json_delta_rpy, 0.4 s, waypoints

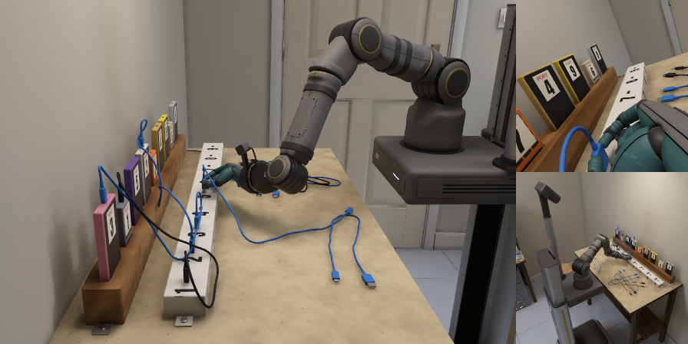R 608 124 878, 94 -4 -35, -6 -100 -3, 5, tips 14 26 91, 15 51 92, 5 38 52. Base. Camera 524 1111 1243, -4 -94 -33, -100 4 1

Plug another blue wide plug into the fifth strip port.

{"arm": {"position": {"x": 0.9, "y": 0.1, "z": -3.8}, "rotation": {"roll": -0.6, "pitch": 0.0, "yaw": 0.5}, "grip": 0.00, "thumb": {"thumb_x": 2.5, "thumb_y": 16.0, "thumb_z": -9.0}, "index": {"index_x": 3.8, "index_y": -16.3, "index_z": -10.9}, "middle": {"middle_x": 0.0, "middle_y": 0.0, "middle_z": -0.1}}, "base": {"forward": 0.0, "left": -0.1, "turn_left": 0.0}}
